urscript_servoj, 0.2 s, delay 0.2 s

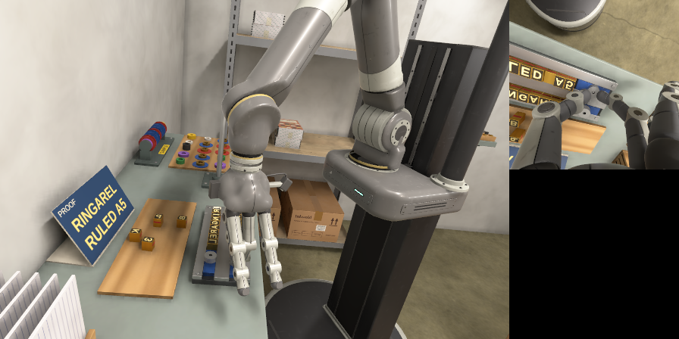R joints -6 23 12 118 -13 44 -82, 505 151 55, 0 7 -100, 2 100 7, 9, tips 0 -18 175, 30 120 161, 0 15 177, -30 120 161. Torso joints 684. Base. Camera 726 636 463, -40 -83 -39, -91 38 13
servoj([-0.1029, 0.4011, 0.2132, 2.0677, -0.2253, 0.7624, -1.4241])
rq_move(240)
set_thumb([0.000, -0.018, 0.175])
set_index([0.030, 0.120, 0.161])
set_middle([0.000, 0.015, 0.177])
set_ring([-0.030, 0.120, 0.161])
set_torso([0.684])
set_base([0.000, 0.000, 0.0000])

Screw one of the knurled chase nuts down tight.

servoj([0.0302, 0.4466, 0.3771, 2.0196, -0.3686, 0.8594, -2.1754])
rq_move(235)
set_thumb([0.000, -0.019, 0.176])
set_index([0.030, 0.124, 0.157])
set_middle([0.000, 0.017, 0.178])
set_ring([-0.030, 0.126, 0.156])
